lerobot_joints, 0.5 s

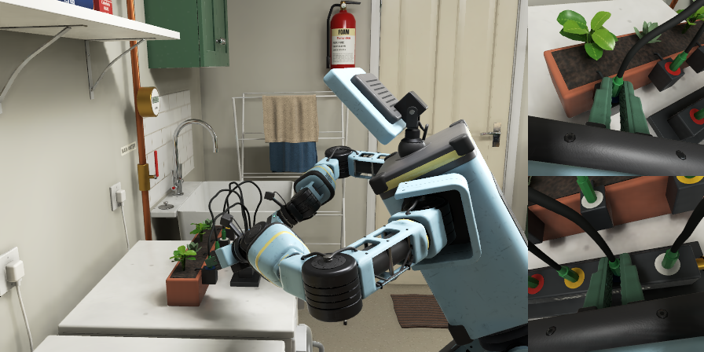R joints 122 22 -104 110 -146 66 90, 585 0 917, 75 25 -61, 30 -95 -2, 11. L joints 105 69 -83 122 -145 39 56, 594 255 957, 82 -33 -46, -37 -93 1, 11. Torso joints 375. Base. Camera 44 1334 1447, 34 -91 -22, -94 -34 -2
{"right_j1.pos": 122.0, "right_j2.pos": 22.0, "right_j3.pos": -103.9, "right_j4.pos": 110.2, "right_j5.pos": -146.4, "right_j6.pos": 66.2, "right_j7.pos": 89.8, "right_grip.pos": 10, "left_j1.pos": 104.9, "left_j2.pos": 68.6, "left_j3.pos": -83.1, "left_j4.pos": 121.8, "left_j5.pos": -145.0, "left_j6.pos": 38.7, "left_j7.pos": 56.4, "left_grip.pos": 10, "t1.pos": 375.5, "forward.pos": 0.0, "left.pos": 0.0, "turn_left.pos": 0.0}

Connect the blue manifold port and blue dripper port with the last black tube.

{"right_j1.pos": 122.0, "right_j2.pos": 22.0, "right_j3.pos": -103.9, "right_j4.pos": 110.1, "right_j5.pos": -146.2, "right_j6.pos": 66.1, "right_j7.pos": 89.6, "right_grip.pos": 22, "left_j1.pos": 104.8, "left_j2.pos": 68.6, "left_j3.pos": -83.1, "left_j4.pos": 121.8, "left_j5.pos": -145.0, "left_j6.pos": 38.6, "left_j7.pos": 56.4, "left_grip.pos": 22, "t1.pos": 375.6, "forward.pos": 0.1, "left.pos": 0.1, "turn_left.pos": 0.0}
